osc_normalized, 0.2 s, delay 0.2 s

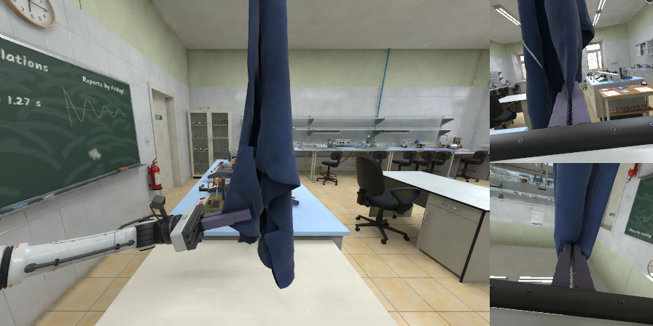R 541 -48 1700, 99 17 0, -17 99 0, 5. L 540 -2 1204, 3 -98 21, -100 -3 0, 4. Base. Head 0 12. Camera 163 0 1415, 98 0 -21, 0 -100 0

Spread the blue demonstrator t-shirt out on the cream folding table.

[-0.018, -0.083, -0.038, -0.025, 0.048, 0.023, 0.95, -0.012, 0.116, 0.076, 0.099, -0.071, 0.053, 1.00, 0.000, 0.000, 0.000, 0.000, 0.000]
